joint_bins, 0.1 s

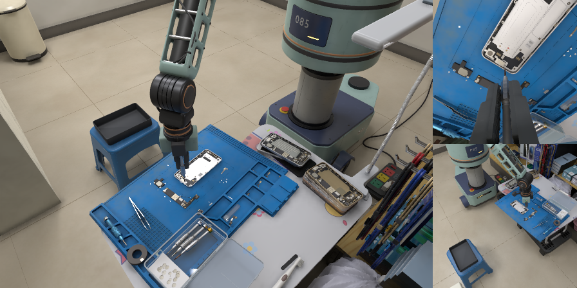R joints 10 89 31 59 -45 40 -28, 705 78 483, 5 7 -100, -82 58 0, 10. Torso joints 20. Camera 945 521 1083, -44 -55 -71, -77 63 -1

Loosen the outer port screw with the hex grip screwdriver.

122 125 119 129 136 124 169 0 128
